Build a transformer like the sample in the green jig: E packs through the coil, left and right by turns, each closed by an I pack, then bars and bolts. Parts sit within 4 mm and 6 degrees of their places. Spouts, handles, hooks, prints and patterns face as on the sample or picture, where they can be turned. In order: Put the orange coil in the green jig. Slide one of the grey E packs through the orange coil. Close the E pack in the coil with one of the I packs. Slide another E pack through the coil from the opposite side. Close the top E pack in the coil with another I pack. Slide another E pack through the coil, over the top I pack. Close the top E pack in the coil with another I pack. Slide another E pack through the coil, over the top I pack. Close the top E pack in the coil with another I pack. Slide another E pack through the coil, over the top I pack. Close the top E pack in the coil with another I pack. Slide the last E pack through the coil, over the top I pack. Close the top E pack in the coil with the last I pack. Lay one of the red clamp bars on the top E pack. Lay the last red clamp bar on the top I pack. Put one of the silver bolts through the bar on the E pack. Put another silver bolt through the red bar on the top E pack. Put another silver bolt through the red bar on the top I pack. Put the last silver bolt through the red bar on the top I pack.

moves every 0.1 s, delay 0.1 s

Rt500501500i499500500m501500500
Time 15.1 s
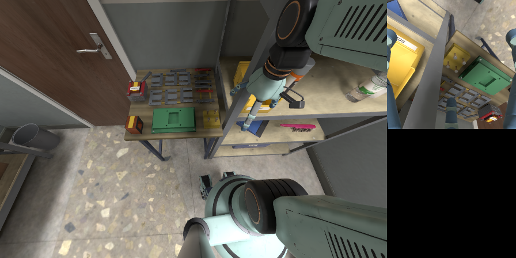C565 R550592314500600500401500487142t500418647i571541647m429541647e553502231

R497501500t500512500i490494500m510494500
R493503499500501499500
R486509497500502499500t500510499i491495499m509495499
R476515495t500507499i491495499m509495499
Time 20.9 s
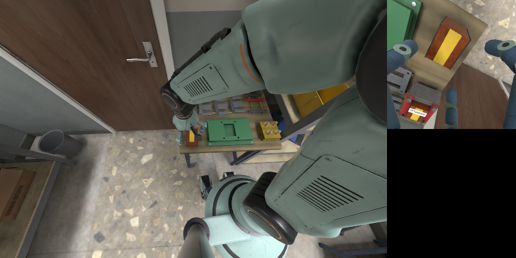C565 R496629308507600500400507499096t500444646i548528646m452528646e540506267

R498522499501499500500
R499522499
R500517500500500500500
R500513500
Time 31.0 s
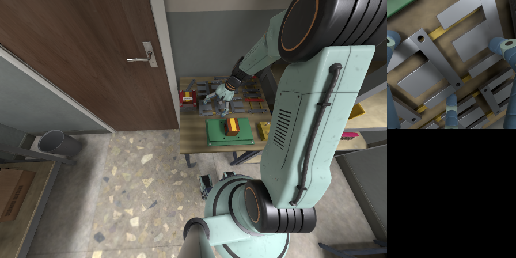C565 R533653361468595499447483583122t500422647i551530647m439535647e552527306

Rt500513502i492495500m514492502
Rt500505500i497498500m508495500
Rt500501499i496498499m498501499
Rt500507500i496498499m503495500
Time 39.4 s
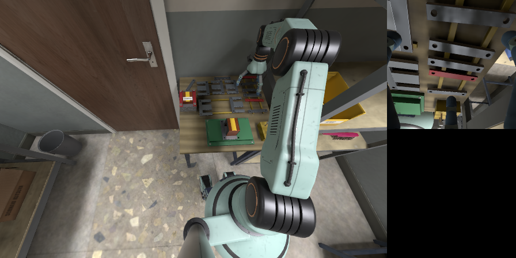C565 R589647392506597478595488472137t500424647i566538647m433538647e568555325

R506501507500503500500
R501500502500501500500
hold
hold
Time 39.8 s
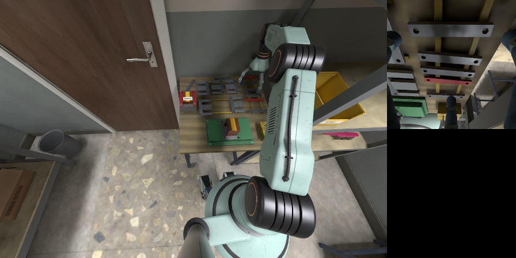C565 R592647395504597477593488465137t500424647i566538647m433538647e570563328

R500503500501500500500
R501507501
R501511501
R500513500501500500500
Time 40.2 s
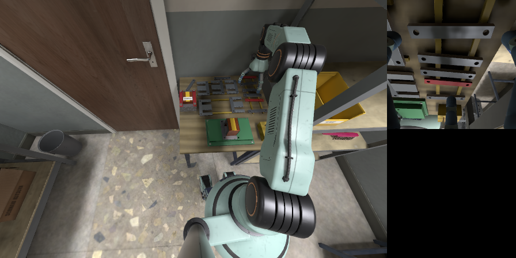C565 R592649396504598478593488465137t500424647i566538647m433538647e570562328

R500512500
R500509500t500505500i495498500m505497500
R500505500t500511500i490495500m510494500
R500501500499500500500t500511500i491495500m510495500
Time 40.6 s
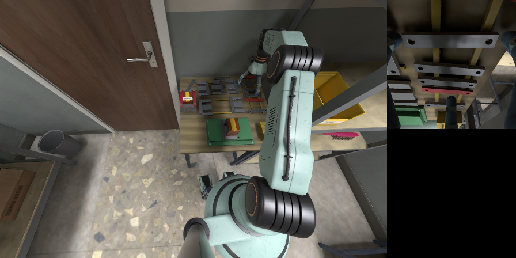C565 R592654396504598479593488465135t500425647i565537647m435537647e571564329

R500500500t500505500i501500500
Rt500499501i497495502m501500501
Rt500501502i491491503m504497502
Rt500505502i486490503m508495502
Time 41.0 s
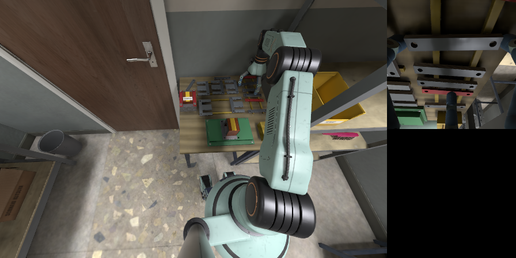C565 R592654396504597478593488465122t500431647i562537647m444533647e571565329

Rt500508502i489493502
R500499500t500513501i489491501m508496500
R500494500i491489500m505497499
R500489500501500500500i491488500
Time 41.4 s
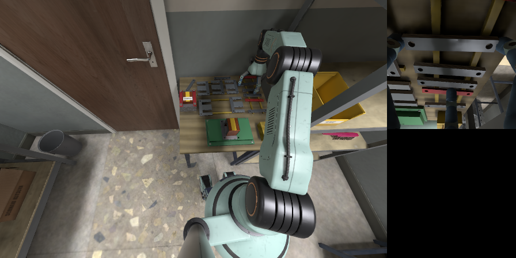C565 R592654396504597478593488465113t500429647i557537648m452528649e571565329

R500485497501497500500t500510501i491486501
R500484493500493500500
R499484488500489500500
R498486483500485500500
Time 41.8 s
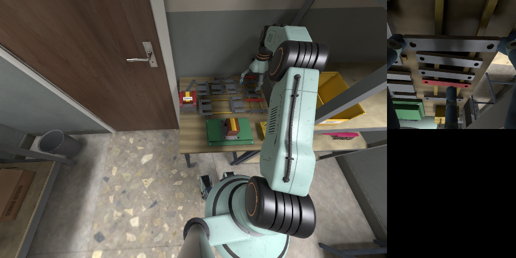C565 R592648394505598479595489470111t500430647i557537647m455526648e570559327

R497488480500483500500
R497490479500482500500i491485501
R497492478500482500500
R497492477499482500500
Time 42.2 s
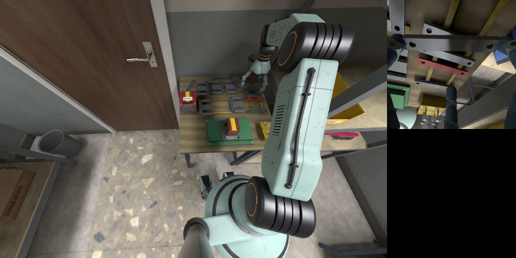C565 R591643386510598481599489494111t500430647i558536647m455526648e567546321

R496493476499482500500
R495494474500481500500
R493495471500481500500
R491496468500482500500
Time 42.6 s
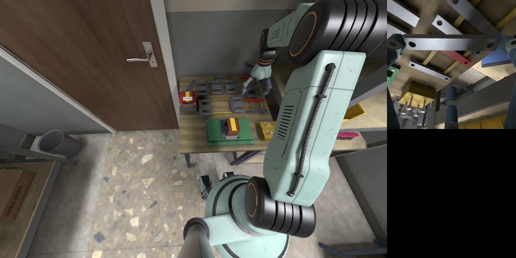C565 R590641377514598484598489518111t500430647i559536647m455526648e564534312

R490497464500482500500
R490499460499482500500
R489501457499482500500
R488503455500482500500
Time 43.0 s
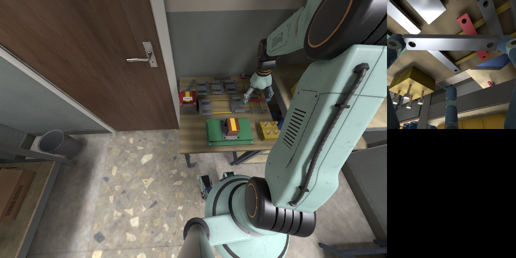C565 R586639361519598489587488548111t500430647i559536647m455526648e560523301

R487504456500482500500
R488506458499482501500
R488507459499482501500
R489507460499482500500
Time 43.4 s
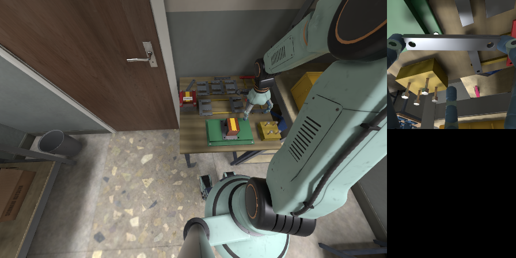C565 R580641342521598495570488570111t500430647i559536647m455526648e557514289

R489507463500483500500t499510501i491485501
R490506468500485500500
R493505477499489500500
R496503486499493500500
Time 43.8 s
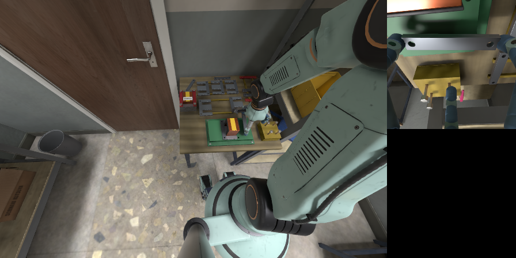C565 R576644326522597501550488586112t500429647i560534647m455526648e554509280

R498501494
hold
R500500500500500501500
hold
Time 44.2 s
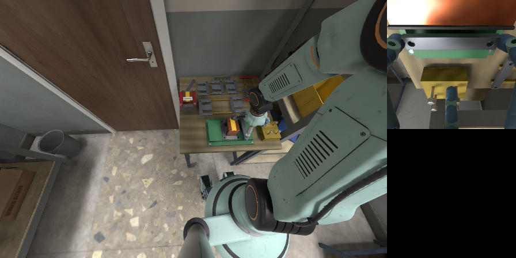C565 R574645322523597502544488589112t500429647i560534647m455526648e554509278

hold
R494501500
R487503500499501500500
R483505500499501499500
